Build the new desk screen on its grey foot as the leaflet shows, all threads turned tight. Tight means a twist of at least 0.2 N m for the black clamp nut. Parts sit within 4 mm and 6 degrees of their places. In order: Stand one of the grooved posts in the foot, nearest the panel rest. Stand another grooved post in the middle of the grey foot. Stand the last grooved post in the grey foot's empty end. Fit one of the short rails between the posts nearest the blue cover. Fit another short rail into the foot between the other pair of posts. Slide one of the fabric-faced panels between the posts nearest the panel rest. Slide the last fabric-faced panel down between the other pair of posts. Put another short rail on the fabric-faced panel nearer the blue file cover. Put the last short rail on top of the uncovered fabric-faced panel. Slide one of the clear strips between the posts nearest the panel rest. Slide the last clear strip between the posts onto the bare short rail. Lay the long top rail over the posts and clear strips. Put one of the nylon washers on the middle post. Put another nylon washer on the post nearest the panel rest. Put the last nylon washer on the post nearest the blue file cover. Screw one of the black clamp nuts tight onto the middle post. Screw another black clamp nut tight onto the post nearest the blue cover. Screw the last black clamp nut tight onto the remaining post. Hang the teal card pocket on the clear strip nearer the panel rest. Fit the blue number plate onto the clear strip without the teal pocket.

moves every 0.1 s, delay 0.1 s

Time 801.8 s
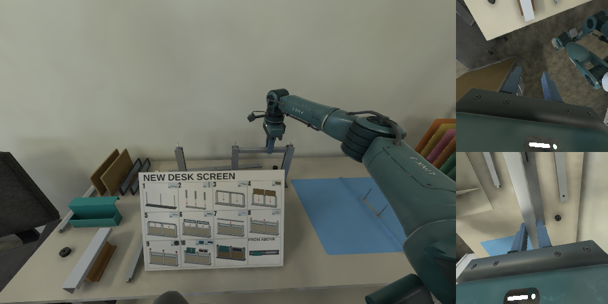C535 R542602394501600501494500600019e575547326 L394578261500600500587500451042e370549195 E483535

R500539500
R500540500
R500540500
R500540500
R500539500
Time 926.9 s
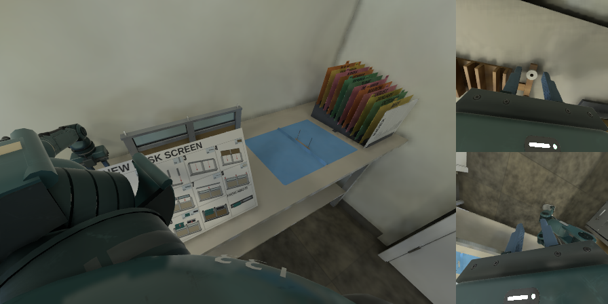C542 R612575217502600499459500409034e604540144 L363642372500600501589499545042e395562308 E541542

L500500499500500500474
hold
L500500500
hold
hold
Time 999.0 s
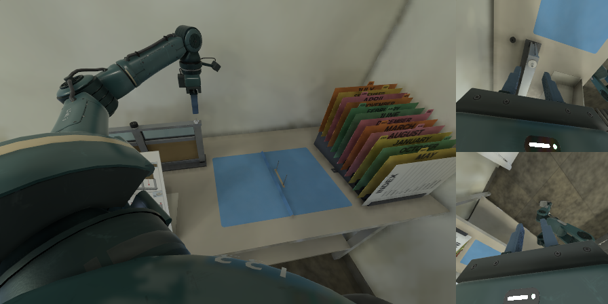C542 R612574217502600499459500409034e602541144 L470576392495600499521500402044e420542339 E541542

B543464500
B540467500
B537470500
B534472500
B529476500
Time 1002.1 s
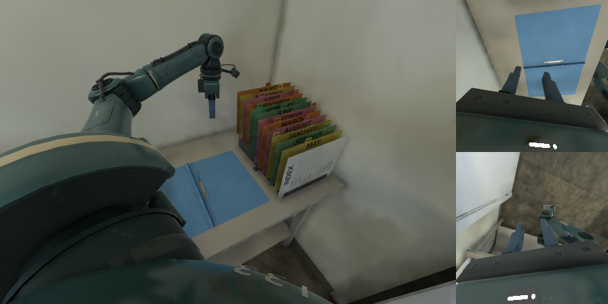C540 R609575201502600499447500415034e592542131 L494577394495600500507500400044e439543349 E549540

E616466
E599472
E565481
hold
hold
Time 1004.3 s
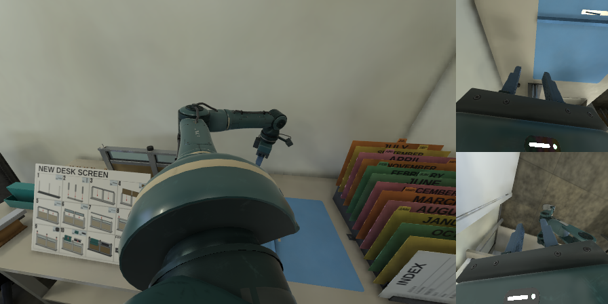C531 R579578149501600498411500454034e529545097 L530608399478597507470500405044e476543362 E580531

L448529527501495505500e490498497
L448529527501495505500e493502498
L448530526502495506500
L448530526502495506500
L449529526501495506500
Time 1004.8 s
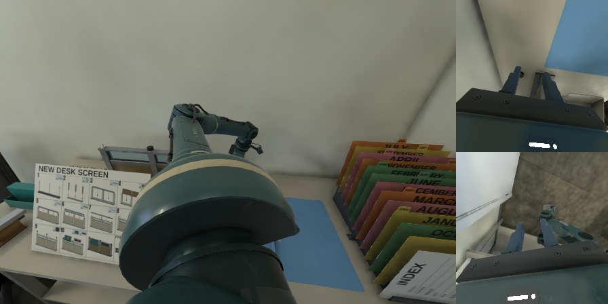C531 R579578149501600498411500454034e529545097 L503624413467594506479499402044e472542360 E580531

L453527524501495505500
L459525521501496505500
L471521514501498503500
L484516507
L493509502
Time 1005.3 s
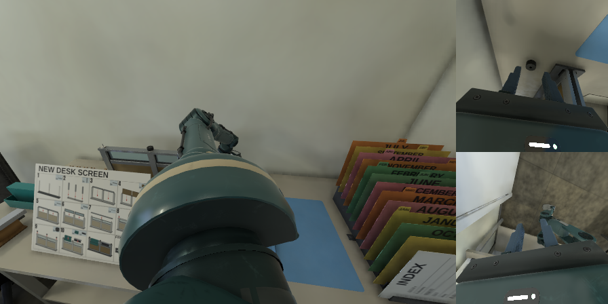C531 R579578149501600498411500454034e529545097 L479638425459591505487499401044e481548363 E580531

hold
hold
hold
hold
L498506500
L496511500
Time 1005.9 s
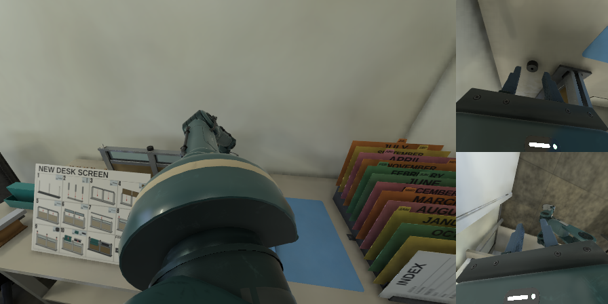C531 R579578149501600498411500454034e529545097 L478640425459591505486499401044e481548363 E580531

L495513500500500501500
L495512500
L495511500
L495510501
hold
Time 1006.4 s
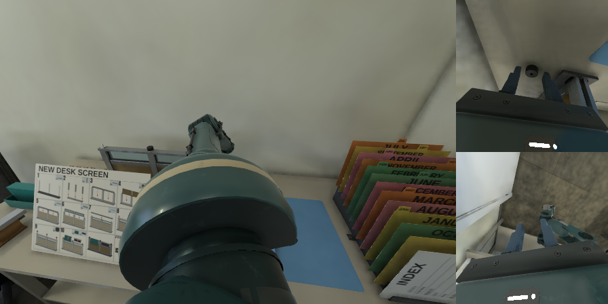C531 R579578149501600498411500454034e529545097 L476646425458591505487499401044e485551363 E580531

hold
hold
L500500500500500500471
hold
hold
hold
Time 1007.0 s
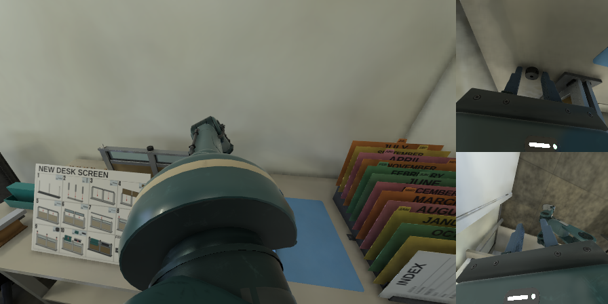C531 R579578149501600498411500454034e529545097 L475647425458591505487499401035e486552363 E580531

hold
hold
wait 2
L500490500
L500479500
L500463500
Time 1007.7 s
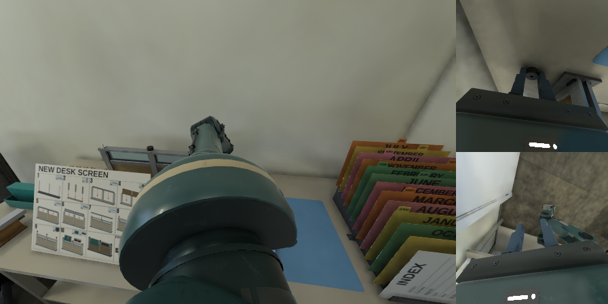C531 R579578149501600498411500454034e528545097 L475646425458591505486499401024e485551363 E580531

L500451499
L499440499
L499435498
L499433496e471482488
L500432493e475483488
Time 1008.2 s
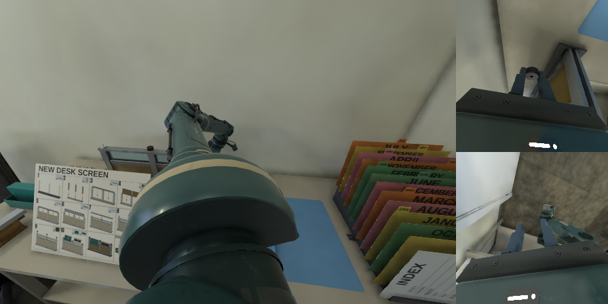C531 R579578149501600498411500454034e529545097 L475620425459591506486500401024e469540359 E580531

L499434489e478484488
L498436484
L498441473
L497451463
L496475457
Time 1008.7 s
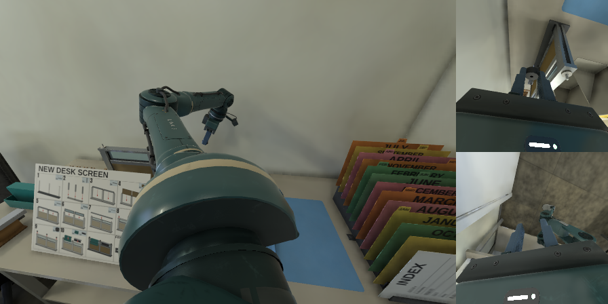C531 R579578149501600498411500454034e529545097 L474586418458591506486500401024e456530352 E580531

L496501459
L498516471
L499518484
L500511494
L500505498
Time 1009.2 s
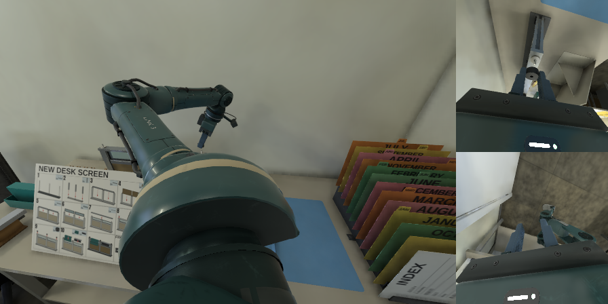C531 R579578149501600498411500454034e529545097 L473585401458591506486500401024e445526342 E580531

hold
hold
hold
L501501500
L501503500
L500505501
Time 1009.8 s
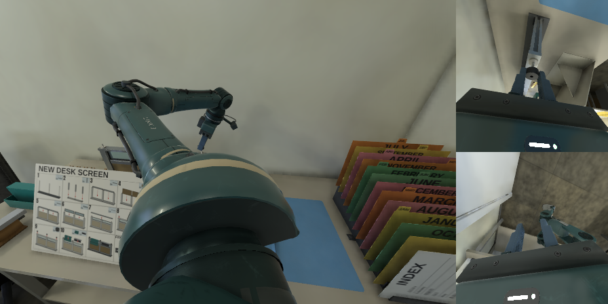C531 R579578149501600498411500454034e529545097 L473585401458591505486499401024e445526343 E580531

L500505501
L500505500
L500505500
L500505500
L500504500
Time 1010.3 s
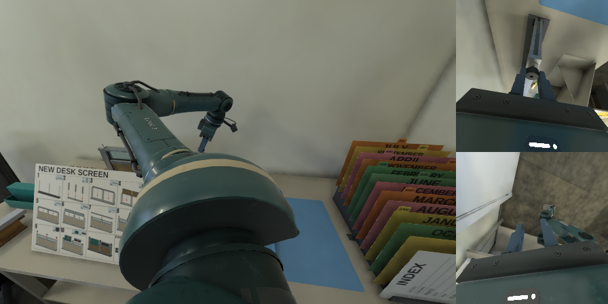C531 R579578149501600498411500454034e529545097 L473588401458591505486499401024e446527343 E580531

L500504500
L500505500
L500504500
hold
hold
L500501500500500500512
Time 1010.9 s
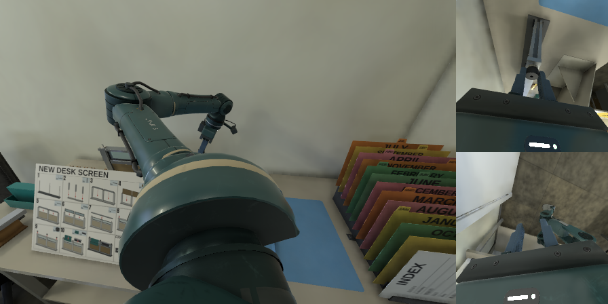C531 R579578149501600498411500454034e529546097 L473590401458591505486499401024e446527343 E580531

L500500500
hold
L500499500500500499500
L500500500499500495500
L500501500499500491500
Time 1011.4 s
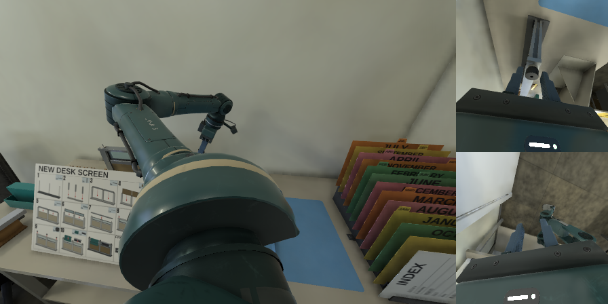C531 R579578149501600498411500454034e529545097 L473590401459591505486499401036e446527343 E580531

L500501500498500486500
L501501500498500482500e485512489
L500501500497500481500
L500501500497500481500
L500500500498500484500
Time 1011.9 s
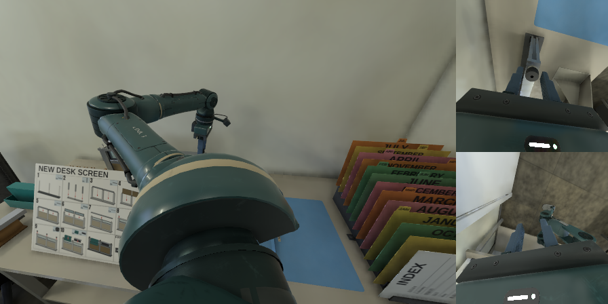C531 R579578149501600498411500454034e529545097 L473590401486599501486499401036e440531338 E580531

L500500500499500488500
L501500500499500494500
hold
hold
hold
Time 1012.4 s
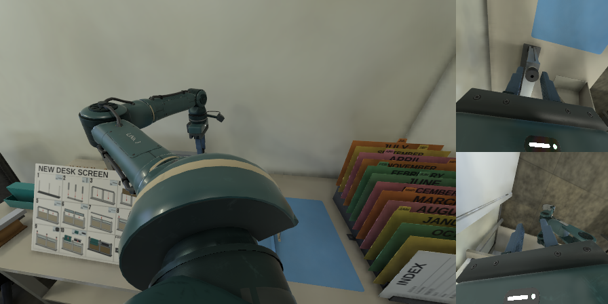C531 R579578149501600498411500454034e529545097 L473590401501600499486499401036e436535336 E580531

L499500500500488500497
L500500500500475500500
L500500500500461500500
L500500500500451500500
L499500500500445501500e500497499
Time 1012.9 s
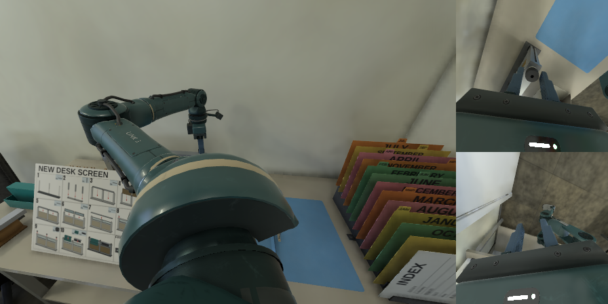C531 R579578149501600498411500454034e529545097 L473590401501600499527499404033e436534336 E580531

L499500500499444501500
L500500500499444500500
L500500500500444500500
L500500499500443500500
L500500500500443500500
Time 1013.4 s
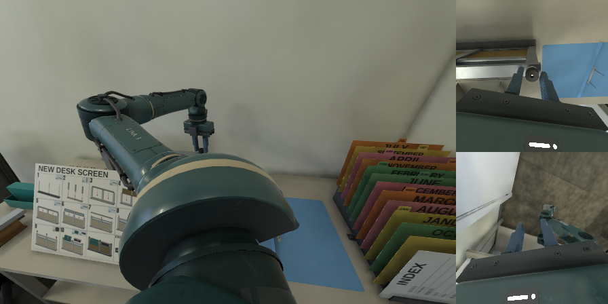C531 R579578149501600498411500454034e529545097 L473590401500600499596499471033e437531335 E580531

L500500500499443500500
L500500500499443500500
L500500500500444501500
L500500500500443501500e502493500
L500499500500444500500
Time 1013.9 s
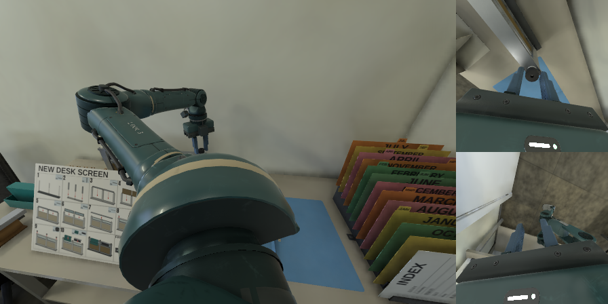C531 R579578149501600498411500454034e529545097 L473590401500600499568501573033e438526335 E580531

L500500500500444500500
L500500500500444500500
L500500500500444500500
L500500500499444500500
L500500500499445500500
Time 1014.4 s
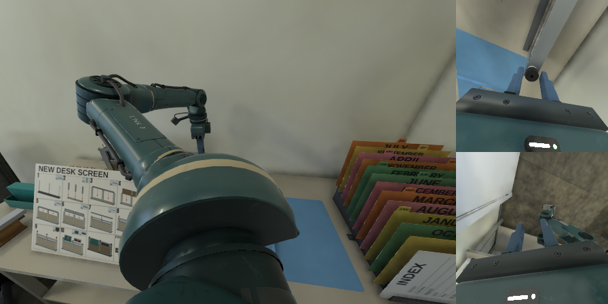C531 R579578149501600498411500454034e529545097 L473590401501600499485501599033e439523335 E580531

L500500500500454500500
L500499500500468500487e501496499
L500499500500494500500
L500500500500518500500
L500501500501538500500
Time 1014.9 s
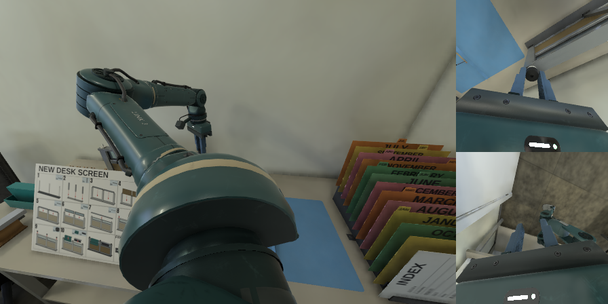C531 R579578149501600498411500454034e529545097 L473590401501600499440502580025e441520335 E580531

L500501500501551500500
L500501500500557500493
L500501500500559500504
L500501500500558500500
L500501500500557500500
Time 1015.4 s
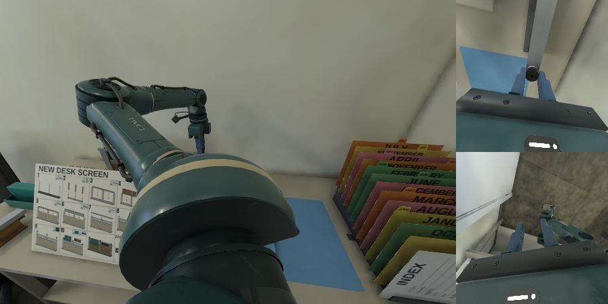C531 R579578149501600498411500454034e529545097 L473590401500600499527501596024e439524335 E580531

L500501500500558499500
L500501500500558499500
L500501500500559499500
L499501500500559500500
L499501500501557500500
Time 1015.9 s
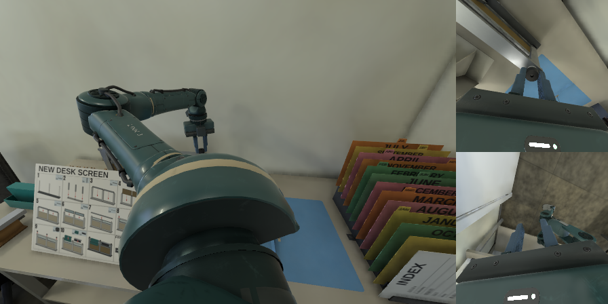C531 R579578149501600498411500454034e529545097 L473590401500600499597500526024e438529335 E580531

L499501500501558499500e496512499
L499501500500558499500
L499501500500558500500
L499501500500558500500
L499501500500558500500
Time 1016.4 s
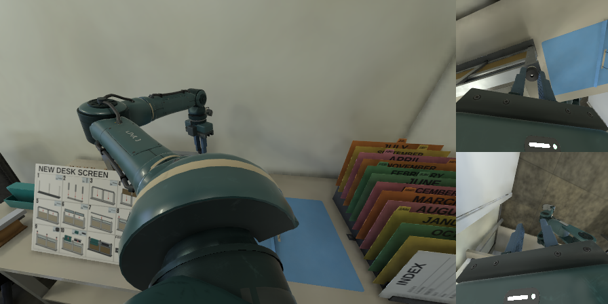C531 R579578149501600498411500454034e528545097 L473590401501600499564499423024e436534336 E580531

L499501500501558500500
L499501500501559500500
L499501500500558500500
L499501500500558500500
L499501500501558500500
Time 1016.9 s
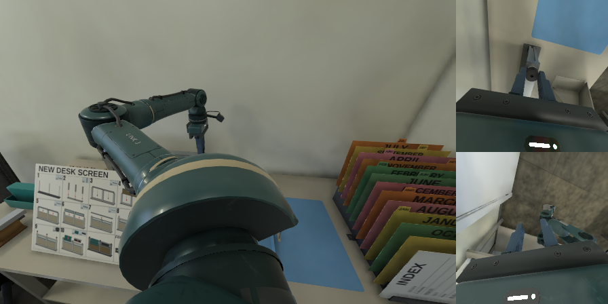C531 R579578149501600498411500454034e528545097 L473590401501600499476499403024e436535336 E580531

L499501500501558499500
L499501500500559499500
L499501500500558500500e499509500
L499501500501557500500
L499501500501556499500
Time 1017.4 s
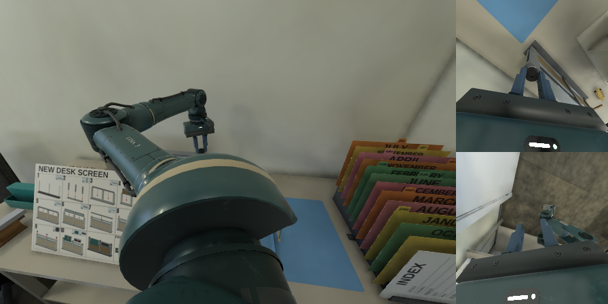C531 R579578149501600498411500454034e528545097 L473590401501600499404500471024e436538336 E580531

L499501500500547500500
L499501500500535500500
L499501500500519500500
L499501500500507500500
hold
